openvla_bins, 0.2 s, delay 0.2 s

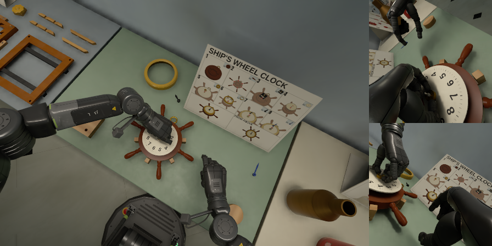R 68 155 683, -14 -18 97, 5 -98 -18, 30, tips 14 16 125, 15 77 125, 6 43 74, -10 40 66, -22 39 59. L -96 58 744, -5 32 95, -86 -49 12, 9, tips 17 -30 107, 18 -64 108, 6 -44 74, -10 -40 66, -21 -39 59. Base. Camera 788, 6 -32 -95

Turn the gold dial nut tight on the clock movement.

128 128 128 128 128 128 78 128 128 128 128 128 128 128 128 128 128 128 128 128 128 128 128 128 128 125 146 183 0 130 117 123 131 137 122 128 128 127 128 128 127 128 128 126 128 128 128
